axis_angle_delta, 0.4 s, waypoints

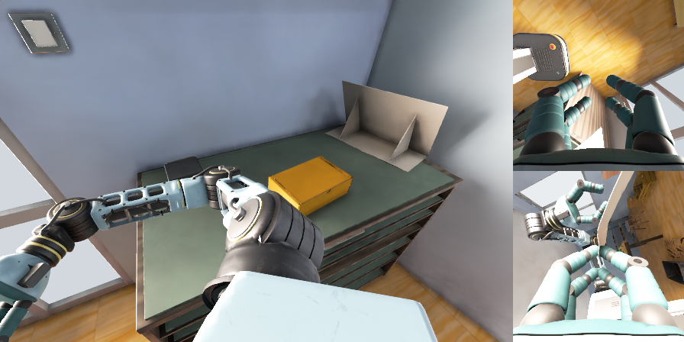R 449 -65 1013, -7 100 1, -33 -1 -94, 0, tips 19 -5 131, 19 6 131, -19 5 130, -19 -6 130. L 523 132 976, 2 0 -100, 100 3 2, 20, tips 18 18 131, 19 -18 131, -19 -18 131, -19 18 131. Base. Head -80 38. Camera 62 -88 1339, 14 -78 -62, -98 -17 0

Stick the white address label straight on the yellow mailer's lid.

right position: 0.5 0.4 -0.2; rotation: -0.48 0.86 0.20 0.4; thumb: 0.0 1.1 -0.6; index: 0.2 -1.6 -0.8; middle: 0.0 -1.5 -0.8; ring: 0.0 1.5 -0.7
left position: 0.5 0.3 -0.3; rotation: -0.56 0.83 -0.03 0.5; gripper: 2.0; thumb: 0.0 0.1 0.0; index: 0.0 0.0 0.0; middle: 0.0 0.0 0.0; ring: 0.0 0.0 0.0
base: -2.8 -2.6 -4.6
